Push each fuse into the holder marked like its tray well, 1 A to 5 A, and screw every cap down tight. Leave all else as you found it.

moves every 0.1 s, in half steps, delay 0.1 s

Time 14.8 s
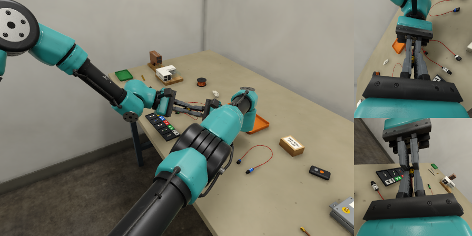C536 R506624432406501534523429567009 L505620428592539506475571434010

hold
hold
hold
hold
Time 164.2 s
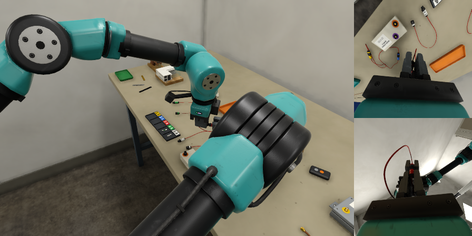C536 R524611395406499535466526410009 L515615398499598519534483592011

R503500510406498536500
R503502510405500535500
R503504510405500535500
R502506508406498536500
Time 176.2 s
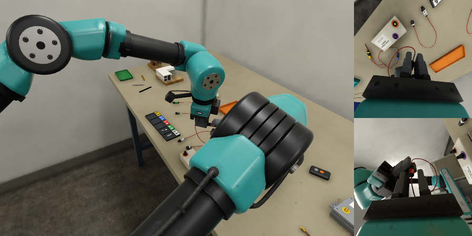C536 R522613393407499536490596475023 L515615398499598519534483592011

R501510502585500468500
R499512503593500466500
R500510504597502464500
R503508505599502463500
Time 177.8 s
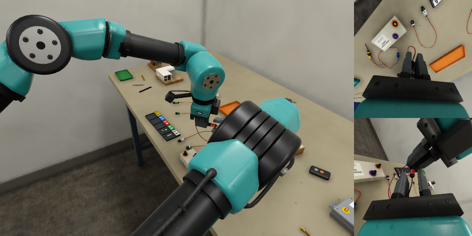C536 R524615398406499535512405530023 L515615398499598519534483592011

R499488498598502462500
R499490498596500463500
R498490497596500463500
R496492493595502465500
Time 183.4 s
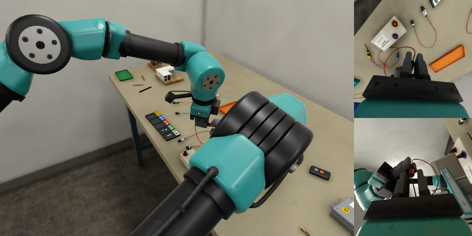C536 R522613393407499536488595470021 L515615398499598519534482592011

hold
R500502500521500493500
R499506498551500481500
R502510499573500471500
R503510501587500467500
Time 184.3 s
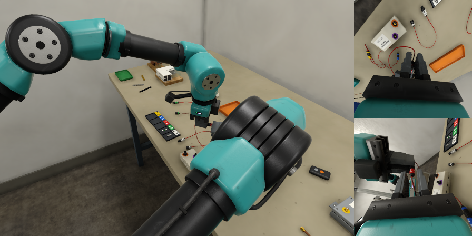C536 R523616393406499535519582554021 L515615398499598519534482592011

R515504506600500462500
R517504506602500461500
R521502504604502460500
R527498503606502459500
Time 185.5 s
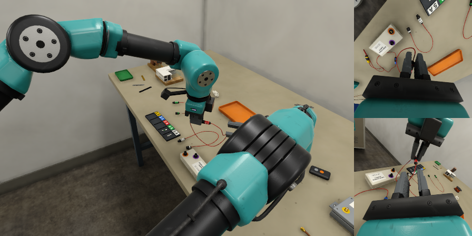C536 R536617393406499535528439574021 L508617407496599516535487593011

R515502494 L432518588490500508500
L432520591492500507500
L432518591492500507500
L432520588493500504500
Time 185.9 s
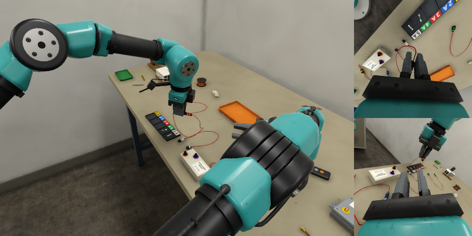C536 R539617392406499535528439574021 L493621427491599509535495593011

L432520591494500501500
L433518590494500501500
L433518590494500501500
L433518590
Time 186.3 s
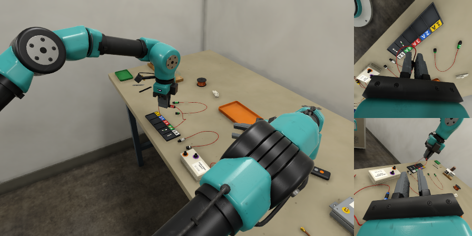C536 R539617392406499535528439574021 L480624444490599504535500594011

L434520592497500499500
L434518592499500498500
L435522589501498497500
L439522584503498496500
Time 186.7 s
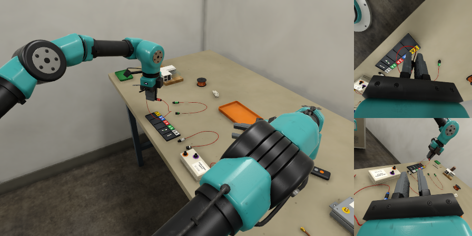C536 R539617392406499535528439574021 L465628464490600501535503594011

L449532572503500496500
L465544552
L480556530502500499500
L493560513
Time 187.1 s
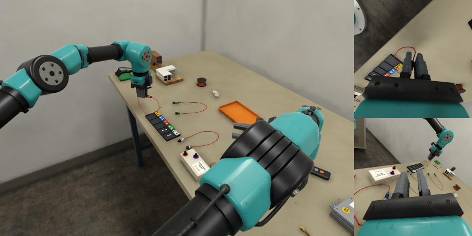C536 R539617392406499535528439574021 L454635480493600502535501594011

L500554504
L500542500
L500528500
L502514499
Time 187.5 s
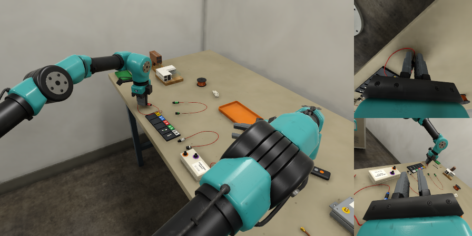C536 R539617392406499535528439574021 L453647481493600502535500594011

L500508500
hold
hold
L500500500500500500513
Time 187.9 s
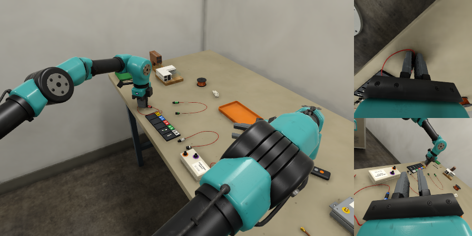C536 R539617392406499535528439574021 L453649481493600502535500594011

hold
hold
hold
hold
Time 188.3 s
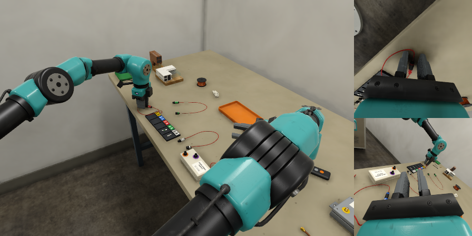C536 R539617392406499535528439574021 L453649481493600502535500594024

R494502510500502500500 L500492500
R487504521498504501500 L500482500
R471510542497506502500 L501470502504502500500
R459514562494508501512 L504462503511508503500
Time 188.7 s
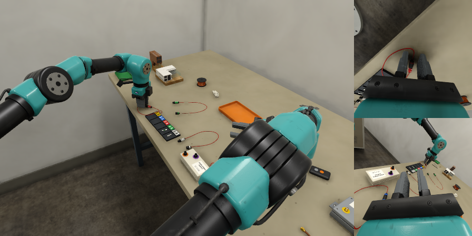C536 R538617394407499536529439574021 L453647481493600503535500594024

R447518578492510502500 L507464508521518509500
R444520584491512505500 L511472512532528512500
R442522585493514504500 L516482516542538513500
R443522587492514502500 L520486519546546513505
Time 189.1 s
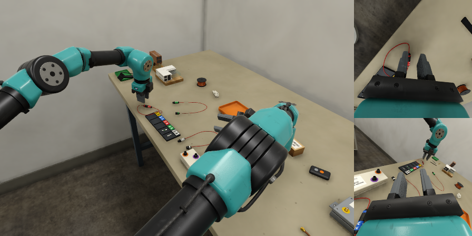C536 R527621410410499543536444575033 L454641483489598519547488588024

R446520583492514502500 L523490517545550511500
R451518576495514503500 L522490515544552510500
R463514557497512502500 L524488514543556508500
R475510537497508502500 L526488513538558506500
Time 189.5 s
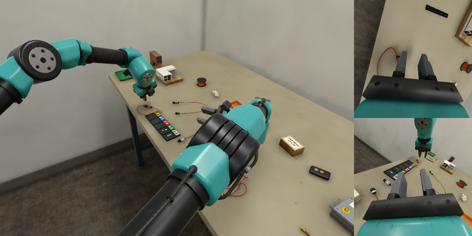C536 R515625428414500551544449573033 L459638487495584554576468556029

R488504520 L527488512535560506500
L526490510534560504500
L525490509531560503500
L524492507526556502500
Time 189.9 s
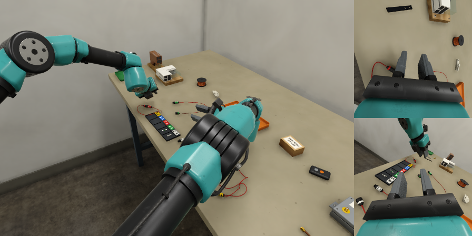C536 R511627433416500554547450573033 L465635490526564572593463501029

L519496505517542502500
L511498503513526502500
L505498502507512501500
hold
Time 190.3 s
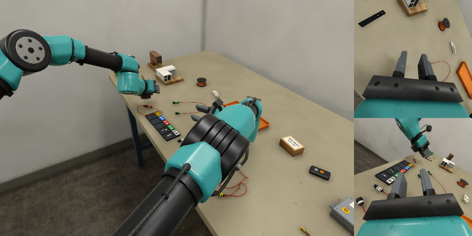C536 R511627433416500554547450573033 L469634491544556570589465472029

hold
hold
L502500499499502498500
L510498494498506497500
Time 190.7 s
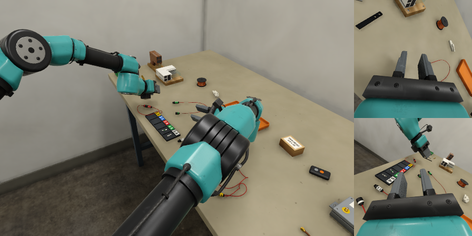C536 R511627433416500554547450573033 L469634491545555570589466470029

L524494486500514491500
L540488478498522485500
L547486469496526481500
L542486469496526481500
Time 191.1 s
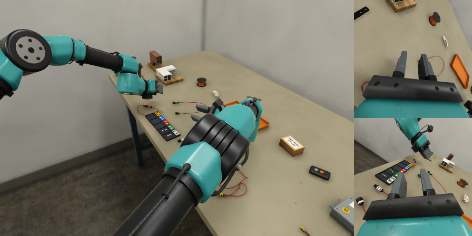C536 R511627433416500554547450573033 L474633488556553564583459461029

L532488475497520486500
L516494487499510494500
hold
hold
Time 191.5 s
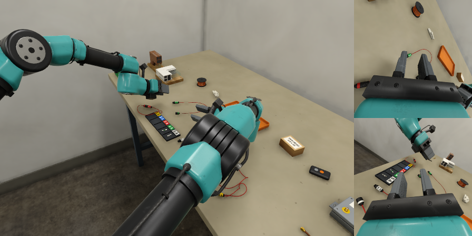C536 R511627433416500554547450573033 L481630483569548554572451451029

hold
L503502501503508501500
L505504502507518501500
L513508502515532503500
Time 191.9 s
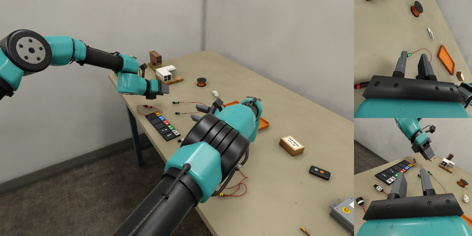C536 R511627433416500554547450573033 L482631483571547552570452447029

L516512505524544505500
L519514505527554508500
L519516505528558509500
L519518505530556513500
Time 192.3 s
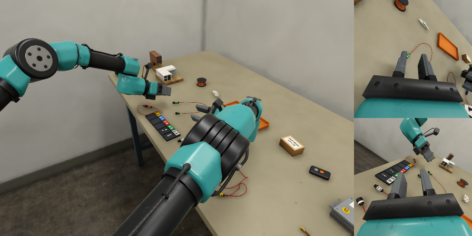C536 R511627433416500554547450573033 L486633484584543532548467419029

L519520505529554516500
L516518505529550518500
L514516504529544518500
L509512504521532513500
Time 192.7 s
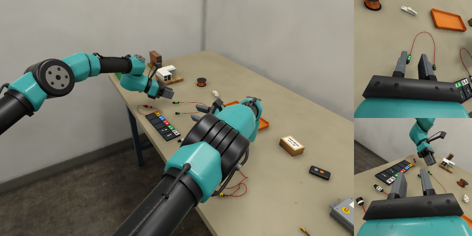C536 R511627433416500554547450573033 L489637485587549509517488402029

L506508503514518508500
L504504503506508503500
hold
hold
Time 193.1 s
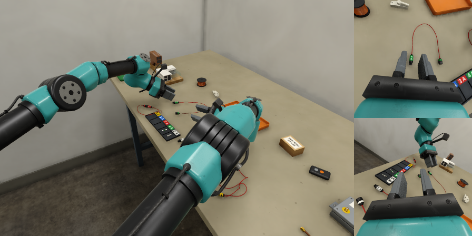C536 R511627433416500554547450573033 L490639486584554501501500400029

L502500499500500500500
hold
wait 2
L503504501500500500492
L507510501
